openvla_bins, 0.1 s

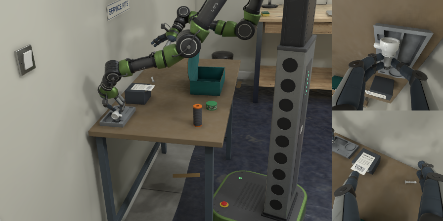R -48 -332 2001, -71 65 28, -23 -59 78, 126, tips 0 -75 146, 12 74 147, -12 74 147. L -232 -4 1751, 28 71 64, -94 8 33, 11, tips 0 14 145, 12 -14 147, -12 -14 147. Base. Camera 1596, -4 -90 -43

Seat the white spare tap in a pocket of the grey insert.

128 128 128 128 128 128 255 128 128 128 128 128 128 128 128 128 128 128 128 128 129 126 0 128 128 128 128 128 128 128 128 128 128 128 128
